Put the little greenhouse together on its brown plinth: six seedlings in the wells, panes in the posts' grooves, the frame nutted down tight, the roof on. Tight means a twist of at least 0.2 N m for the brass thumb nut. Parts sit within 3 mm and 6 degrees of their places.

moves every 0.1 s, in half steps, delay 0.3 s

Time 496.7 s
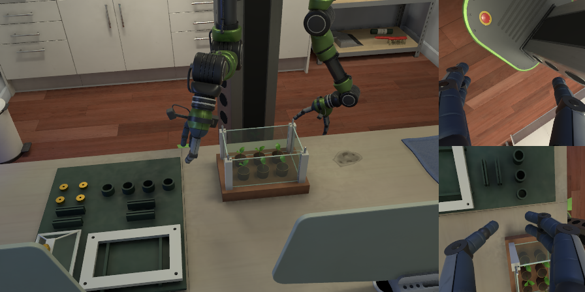C539 R473673459468594509492487599042t500470645i512529647m488529647e502648552 L595770617469594514414466538126t500575645i512426647m488426647e590648620

R454528462498500490500
R443536450495500487500
R432544438494500485500
R424550432493500481500
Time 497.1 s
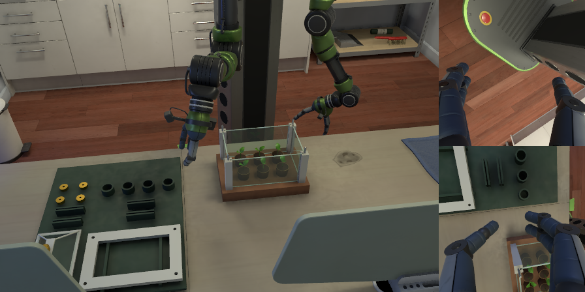C539 R470675456470595509491488599042t500470645i512529647m488529647e501647549 L595770617469594513414466538126t500575645i512426647m488426647e590648620

R419552427493500479500
R417552428493500479500
R417552428491500480500
R419552429491500480500
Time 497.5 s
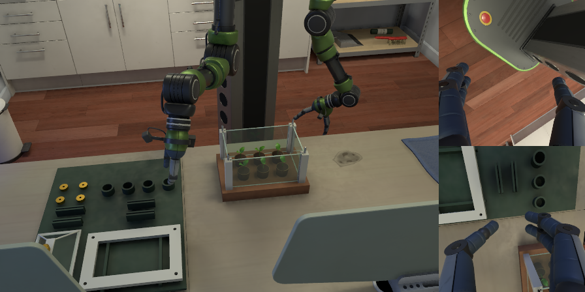C539 R458684444481598506490492599042t500470645i512529647m488529647e495645538 L595770617469594513414466538126t500575645i512426647m488426647e590648620

R424550432491500481500
R432544438494500483500
R442536448495500487500
R456526461496500491500
